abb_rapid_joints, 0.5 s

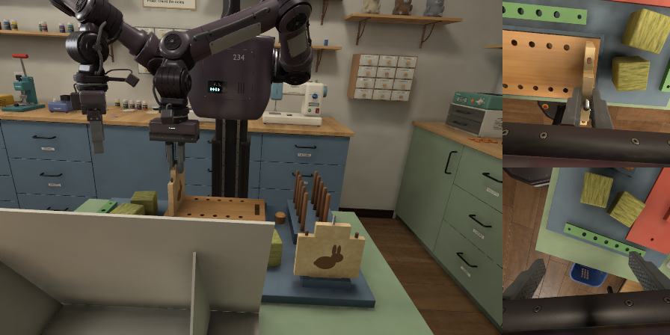R joints 142 47 -140 111 -71 28 -152, 458 -278 215, 0 0 -100, 91 42 0, 110. L joints 119 -9 -118 85 -59 32 6, 441 -100 151, -1 0 -100, 0 -100 0, 11. Torso joints 723. Base. Camera 1146 89 409, -94 0 -33, -2 100 5
T_ROB_R: MoveAbsJ [142.2,46.6,-140.2,110.6,-70.8,27.7,-151.5], vmax, fine, tool0;
T_ROB_R: g_MoveTo 110.0;
T_ROB_L: MoveAbsJ [119.5,-9.1,-118.1,85.3,-58.7,31.6,5.9], vmax, fine, tool0;
T_ROB_L: g_MoveTo 11.3;
Set_torso [723.5];
Set_base [0.0,0.0,0.0];

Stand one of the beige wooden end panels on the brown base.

T_ROB_L: MoveAbsJ [119.4,-9.6,-118.3,85.0,-58.9,31.5,5.9], vmax, fine, tool0;
T_ROB_L: g_MoveTo 25.8;
Set_base [0.0,0.1,0.0];
